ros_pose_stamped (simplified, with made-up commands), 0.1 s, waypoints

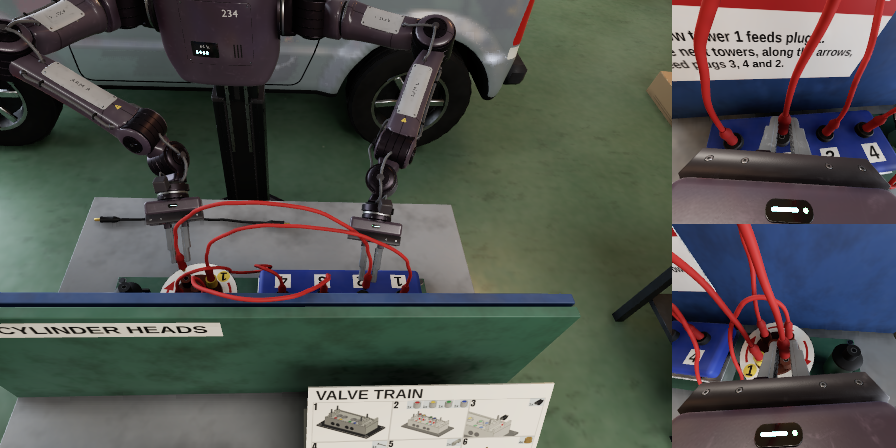R 618 -46 193, 80 15 -58, 18 -98 0, 15. L 656 351 185, 81 -14 -57, -17 -99 0, 15. Base. Camera 1160 192 1001, -62 9 -78, 4 100 8
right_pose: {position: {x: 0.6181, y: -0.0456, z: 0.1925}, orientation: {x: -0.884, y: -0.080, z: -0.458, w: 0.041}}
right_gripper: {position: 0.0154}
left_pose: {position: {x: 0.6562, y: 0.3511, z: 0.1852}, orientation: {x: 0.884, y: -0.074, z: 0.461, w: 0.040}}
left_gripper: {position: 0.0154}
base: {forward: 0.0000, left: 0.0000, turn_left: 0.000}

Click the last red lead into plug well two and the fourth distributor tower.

right_pose: {position: {x: 0.6232, y: -0.0451, z: 0.1906}, orientation: {x: -0.884, y: -0.083, z: -0.458, w: 0.040}}
right_gripper: {position: 0.0003}
left_pose: {position: {x: 0.6602, y: 0.3506, z: 0.1830}, orientation: {x: 0.884, y: -0.074, z: 0.461, w: 0.038}}
left_gripper: {position: 0.0003}
base: {forward: 0.0005, left: 0.0004, turn_left: 0.001}
